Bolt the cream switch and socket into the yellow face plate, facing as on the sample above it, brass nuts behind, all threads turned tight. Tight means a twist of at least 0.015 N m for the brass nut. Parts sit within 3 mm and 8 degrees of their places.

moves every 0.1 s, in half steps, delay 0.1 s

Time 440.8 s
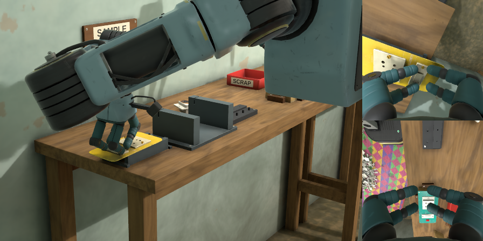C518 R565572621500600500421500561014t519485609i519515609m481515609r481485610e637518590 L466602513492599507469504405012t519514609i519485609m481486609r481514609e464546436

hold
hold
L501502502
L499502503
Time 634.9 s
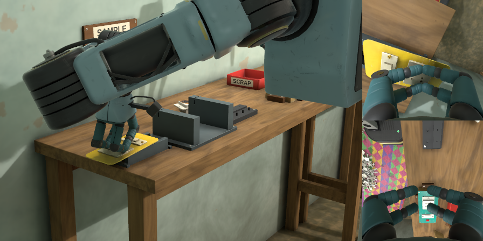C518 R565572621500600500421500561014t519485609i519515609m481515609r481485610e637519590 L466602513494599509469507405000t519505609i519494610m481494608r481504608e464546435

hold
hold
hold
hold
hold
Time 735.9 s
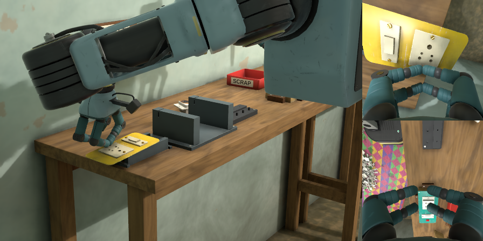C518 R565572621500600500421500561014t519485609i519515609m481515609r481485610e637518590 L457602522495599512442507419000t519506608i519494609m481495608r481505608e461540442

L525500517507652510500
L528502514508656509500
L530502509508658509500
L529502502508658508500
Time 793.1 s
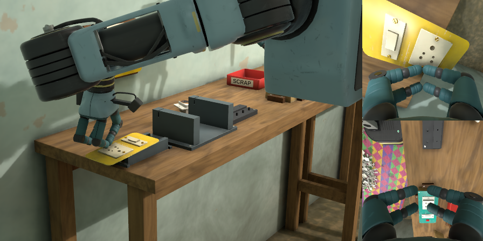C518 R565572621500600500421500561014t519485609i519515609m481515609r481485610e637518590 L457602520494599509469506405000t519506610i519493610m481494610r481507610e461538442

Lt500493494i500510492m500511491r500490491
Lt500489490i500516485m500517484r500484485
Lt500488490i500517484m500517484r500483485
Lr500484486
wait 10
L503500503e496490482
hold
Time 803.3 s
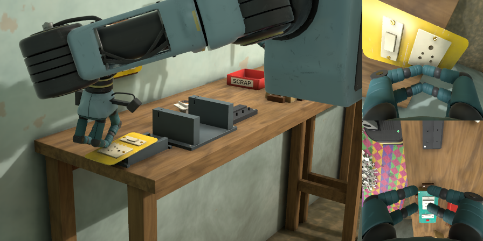C518 R565572621500600500421500561014t519485609i519515609m481515609r481485610e637518590 L456602520494599509469507405000t519506609i519493609m481494608r481505608e461538442

Lt500492493i500513489m500511490r500489490
Lt500490492i500514488m500513489r500487489
Lt500489491i500515486m500514487r500486487
Lt500488490i500517485m500515486r500485486
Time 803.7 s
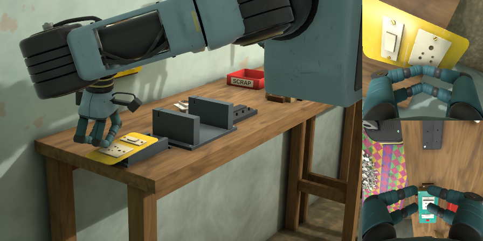C518 R565572621500600500421500561014t519485609i519515609m481515609r481485610e637518590 L456602520494599509469507405000t519506609i519494609m481495608r481505608e461538443

hold
L506502504501504502500
L508504509502526504500
L510504513502552504500
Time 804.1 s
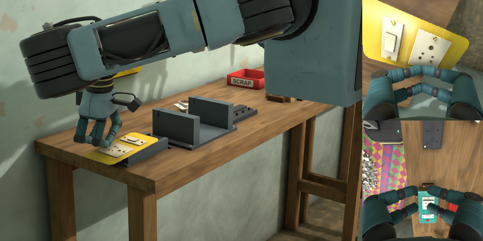C518 R565572621500600500421500561014t519485609i519515609m481515609r481485610e637518590 L457602521494599510462507408000t519506609i519494609m481495608r481505608e461538443

L512504517502572505500
L514504518502582505500
L515502515504586505500
L515502513504584505500t500489491
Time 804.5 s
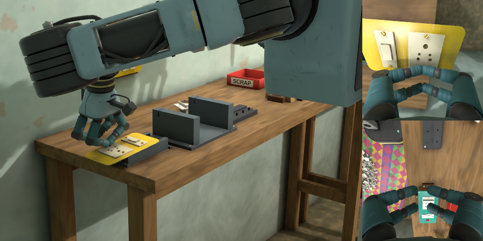C518 R565572621500600500421500561014t519485609i519515609m481515609r481485610e637518590 L458602522497599513430507429000t519505608i519495608m481495608r481505608e460537443

L511502510504562505500
hold
hold
hold
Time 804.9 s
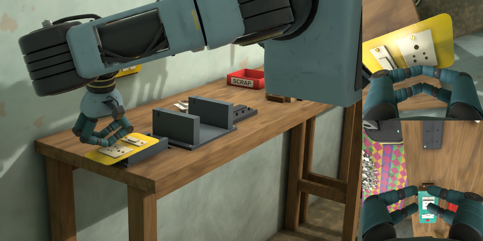C518 R565572621500600500421500561014t519485609i519515609m481515609r481485610e637518590 L459602523499599515414507449000t519505608i519495608m481495608r481505608e460537442

hold
hold
L511502506502544504500
L518502507504590505500e497488477
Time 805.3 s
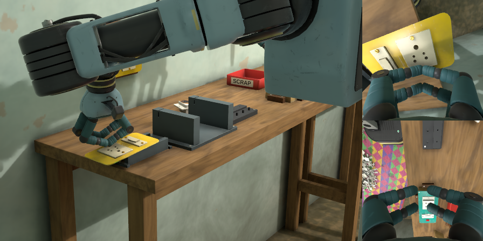C518 R565572621500600500421500561014t519485609i519515609m481515609r481485610e637518590 L459602523500599516409506460000t519505607i519495608m481495608r481505608e460537442

L525502507505628507500
L527502501506644508500t500490493i500514487m500514488r500486487
L527502497508652508500t500490492i500515486m500514487
L526504491508656508500m500515486r500485486
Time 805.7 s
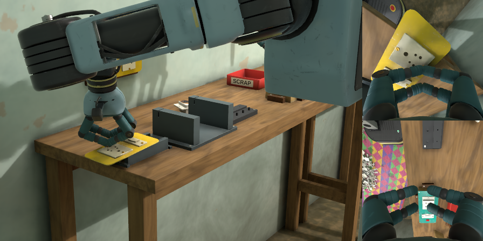C518 R565572621500600500421500561014t519485609i519515609m481515609r481485610e637518590 L463602523508598516407502536000t519504607i519495608m481495608r481505608e460535443

L522504486508658508500
L520504485508658509500
L516504482508652508500
L512504484508646508500
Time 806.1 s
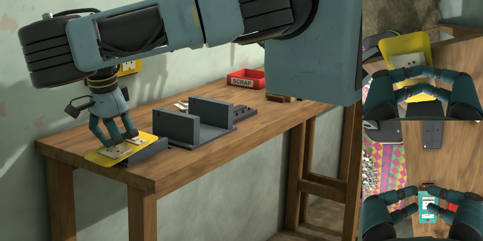C518 R565572621500600500421500561014t519485609i519515609m481515609r481485610e637518590 L466602520515598509466496594000t519504607i519495608m481495608r481505608e460534443

L508504483505634507500
L505504487505624507500e497488493
L501504488505614507500
L500504489504608505500
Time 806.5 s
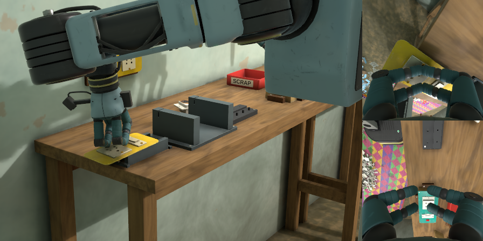C518 R565572621500600500421500561014t519485609i519515609m481515609r481485610e637518590 L466602517514599502533493594000t519504607i519494608m481495608r481505608e459533444

L496504491504604505500i500516485
L495504493504600505500
L494504496504594505500
L495504498502584505500t500491493
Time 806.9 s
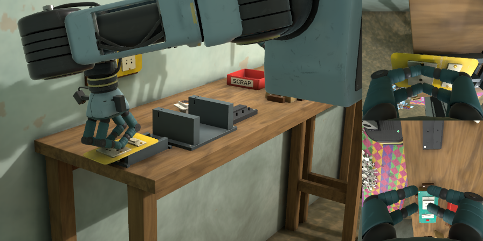C518 R565572621500600500421500561014t519485609i519515609m481515609r481485610e637518590 L465602515512599498576493564000t519503607i519494608m481495608r481505608e459532445

L496504502502560504500
L500504504501536502500
hold
L504502509
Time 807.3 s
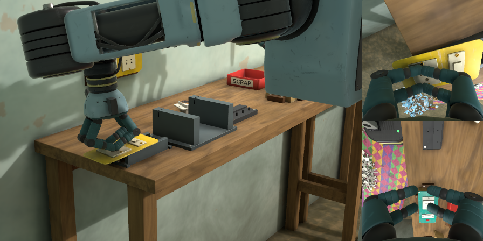C518 R565572621500600500421500561014t519485609i519515609m481515609r481485610e637518590 L464602514510599496587493548000t519503607i519494608m481495608r481505608e459531445

hold
hold
L503502507
L502500505
hold
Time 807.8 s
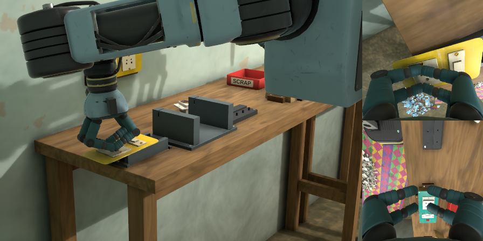C518 R565572621500600500421500561014t519485609i519515609m481515609r481485610e637518590 L464602514510599496588493548000t519503607i519494608m481495608r481505608e459531445

L502500505
hold
hold
L503500501500500500500
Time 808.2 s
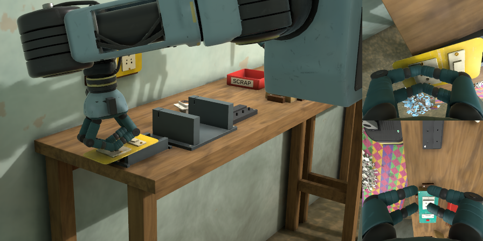C518 R565572621500600500421500561014t519485609i519515609m481515609r481485610e637518590 L464602514510599496588493547000t519503607i519494608m481495608r481505608e459531445

hold
hold
hold
L503500501
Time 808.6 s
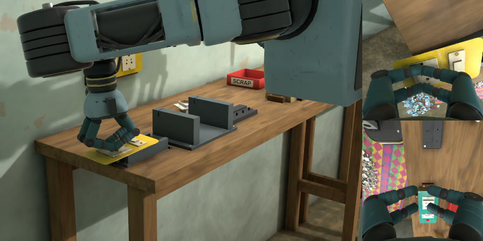C518 R565572621500600500421500561014t519485609i519515609m481515609r481485610e637518590 L464602514510599496588493548000t519504607i519494608m481495608r481505608e459531444

hold
Li500516485m500514486
Lt500492492i500515485r500486486
Lt500493493i500514486m500512487r500487487
L502502504t500499496i500507491m500506492r500494492
L502500505498498501500t500508500i500496498m500495498r500505498
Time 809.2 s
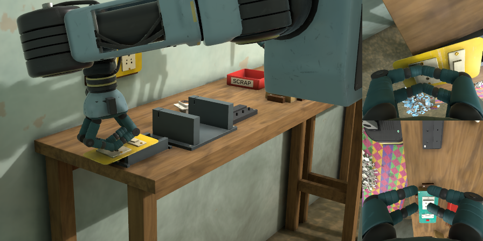C518 R565572621500600500421500561014t519485609i519515609m481515609r481485610e637518590 L464602514510599496588493548000t519505607i519494607m481495607r481505607e459531444

L505494507497484499500t500513502i500488502m500488502r500513502
L507490506497474499500t500512503i500487503m500487503r500513503
L506492504499476498500t500507502i500491503m500491503r500509503
L503496501500484500500m500496501
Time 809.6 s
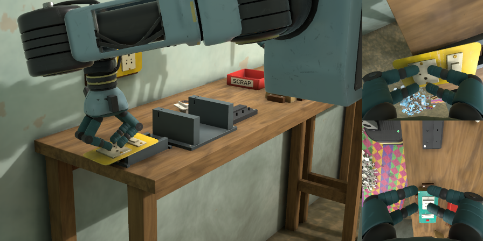C518 R565572622500600500421500561014t519485609i519515609m481515609r481485610e637518590 L464601514511599496582493556017t519517609i519484609m481484608r481516609e459531445

L503498501t500499500i500500501m500500501r500501500
Li500501500r500499500
Lm500502500
Li500501500r500498500
L503502503499490498500t500499500i500501500
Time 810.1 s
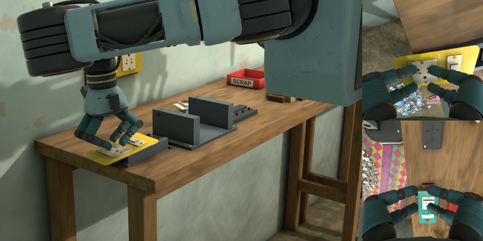C518 R565572621500600500421500561014t519485609i519515609m481515609r481485610e637518590 L464600514511599497581493559016t519516609i519484609m481484609r481516609e459531444

L504502509498452496500i500501500m500501500
L505500517496408495500i500501500
L506500524495376493500t500499500i500501500m500501500r500499500
L509500525494362492500i500501500
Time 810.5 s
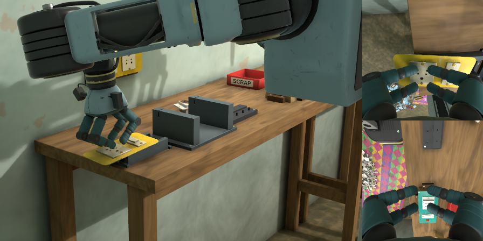C518 R565572621500600500421500561014t519485609i519515609m481515609r481485610e637518590 L465600517514599501543493590014t519515609i519485609m481485609r481515609e459532444

L506500524494356492500
L504500524494356492500
L499500522494354492500
L494500522494354492500e500500474
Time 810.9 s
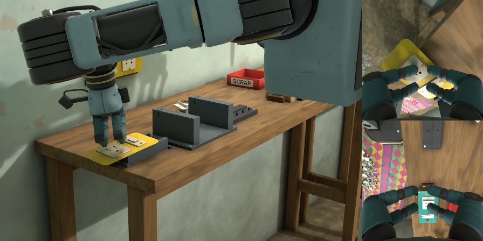C518 R565572621500600500421500561014t519485609i519515609m481515609r481485610e637518590 L465600521515598510465496593013t519515609i519485609m481485609r481514609e460534443

L489500520493354490500
L486500519493354490500
L484502514494354492500
L482502510494354492500
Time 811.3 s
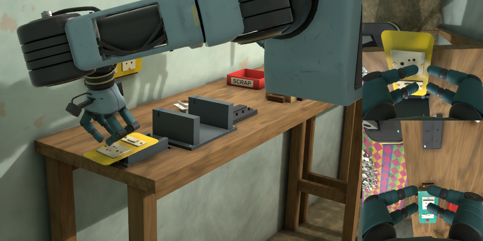C518 R565572621500600500421500561014t519485609i519515609m481515609r481485610e637518590 L462600524509598516408502539013t519515609i519485609m481485609r481514609e460534442

L481502506494354492500
L481502502494354492500
L481502495492354492500
L482502493492354492500e500502485
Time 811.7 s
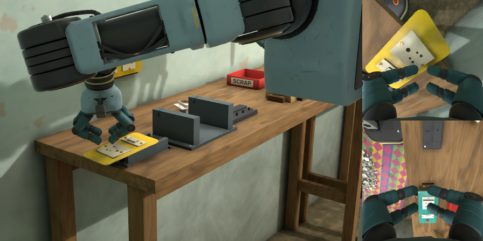C518 R565572621500600500421500561014t519485609i519515609m481515609r481485610e637518590 L458600524500599516409506460013t519515609i519485609m481485609r481514609e460536442

L484502488494354492500e499500483
L487504486494362492500
L493508488496390495500
L497512493497424497500
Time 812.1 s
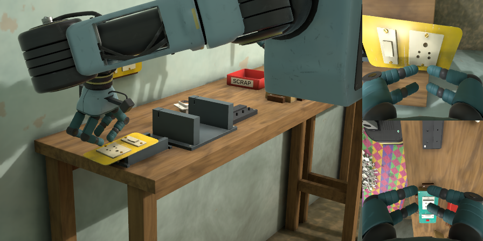C518 R565572621500600500421500561014t519485609i519515609m481515609r481485610e637518590 L456601521495599511452507412013t519515609i519485609m481485609r481514609e460536443

L500512496497458499500
L502508499
hold
hold
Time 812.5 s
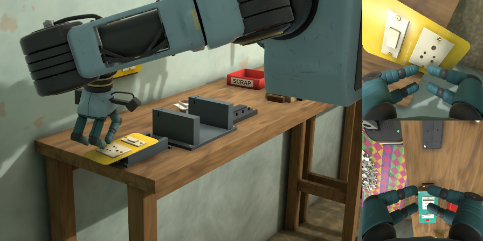C518 R565572621500600500421500561014t519485609i519515609m481515609r481485610e637518590 L456602521493599509469506405013t519515609i519486609m481485609r481514609e460537443

hold
Li500501500m500501500r500499500
Lt500496500i500505500m500505500r500495500
hold
Lt500496500m500505500r500495500
Lt500495500i500505500m500505500r500495500
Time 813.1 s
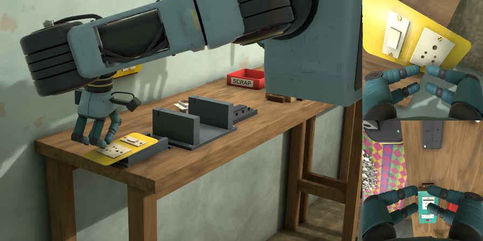C518 R565572621500600500421500561014t519485609i519515609m481515609r481485610e637518590 L456602521493599509469506405005t519511609i519490609m481490609r481510609e460537443

Li500505500m500505500r500495500
Lt500495500m500505500r500495500
Lt500499500i500500501m500501500r500499500
Lt500497497i500505496m500505495r500495495
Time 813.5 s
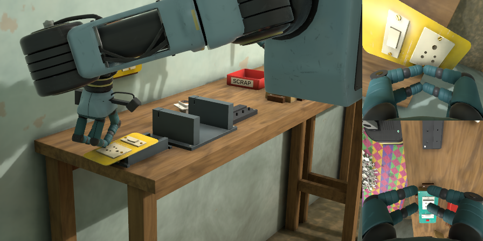C518 R565572621500600500421500561014t519485609i519515609m481515609r481485610e637518590 L456602521493599509469506405000t519507609i519494609m481493610r481506610e460537443

Lt500493493i500511490m500511489r500488489
Lt500489490i500517484m500517483r500482483
Lt500489491m500516486r500484486
hold
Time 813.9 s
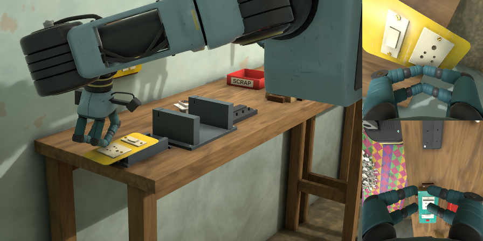C518 R565572621500600500421500561014t519485609i519515609m481515609r481485610e637518590 L456602521493599509469506405000t519507608i519494608m481495607r481504607e460537443

hold
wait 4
L503502503
hold
L506502504
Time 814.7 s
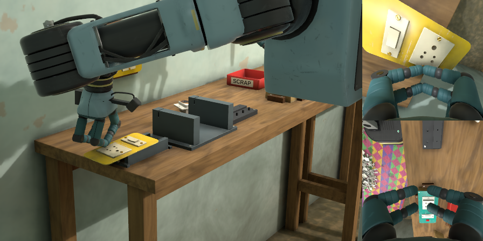C518 R565572621500600500421500561014t519485609i519515609m481515609r481485610e637518590 L456602521493599509469506405000t519507608i519494608m481495607r481504607e460537443

hold
hold
L506502504500504500500
L508502509503526501500
L510502513503552503500
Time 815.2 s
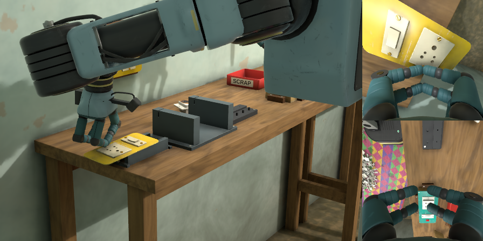C518 R565572621500600500421500561014t519485609i519515609m481515609r481485610e637518590 L456602521494599509466507406000t519507608i519494608m481495607r481504607e460537443

L514500516504574505500
L514500516504582505500
L515500515504582505500
L515502513504576505500
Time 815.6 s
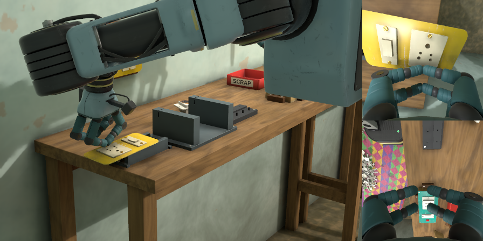C518 R565572621500600500421500561014t519485609i519515609m481515609r481485610e637518590 L457602523496599513435507425000t519507608i519495608m481495607r481504607e460537443

L511502510502554504500
L510502509
L508502508501514502500
hold
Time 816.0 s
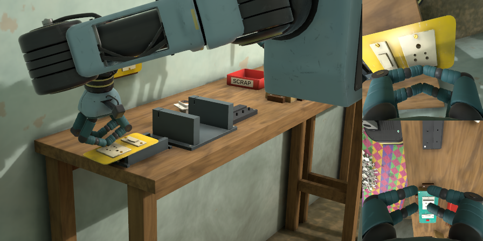C518 R565572621500600500421500561014t519485609i519515609m481515609r481485610e637518590 L458602524498599515416507446000t519507608i519495608m481495607r481504607e460536443

hold
hold
L510502507501526502500
L513502510502554504500
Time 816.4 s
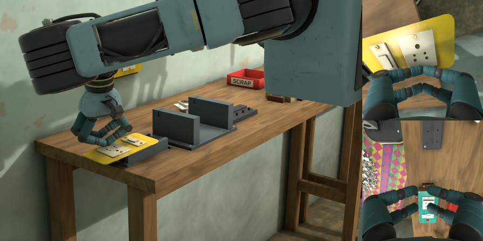C518 R565572621500600500421500561014t519485609i519515609m481515609r481485610e637518590 L458602524498599515415507448000t519507608i519495608m481495607r481504607e460536443

L517502508502574505500
L517502508504580505500
L514502507503560503500
hold
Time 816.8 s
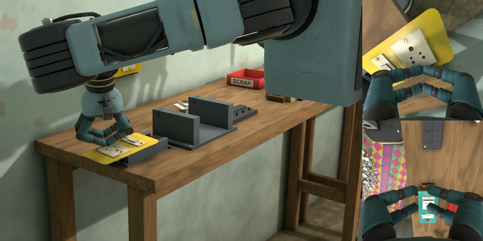C518 R565572621500600500421500561014t519485609i519515609m481515609r481485610e637518590 L460602524503599517401505487000t519507608i519494608m481495607r481504607e460536443

hold
hold
hold
hold
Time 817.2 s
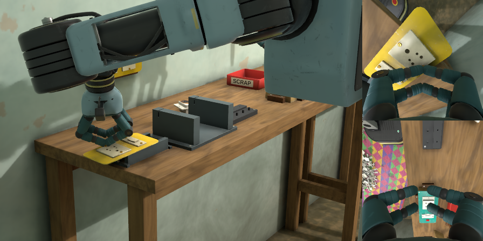C518 R565572621500600500421500561014t519485609i519515609m481515609r481485610e637518590 L460602524504598517400505493000t519507608i519494608m481495607r481504607e460536443

L511502504501528502500e497492484
L514502503502556504500
L516502502502576505500
L518502501504580505500
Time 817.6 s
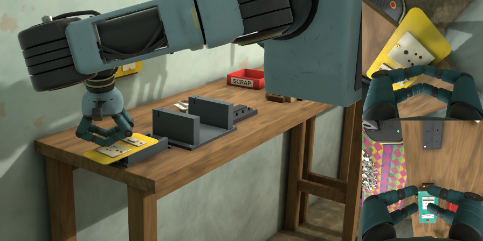C518 R565572621500600500421500561014t519485609i519515609m481515609r481485610e637518590 L461601524506598517401504510000t519507608i519494608m481495607r481504607e460535443

L513502501503560503500
hold
Li500515486
L505502502
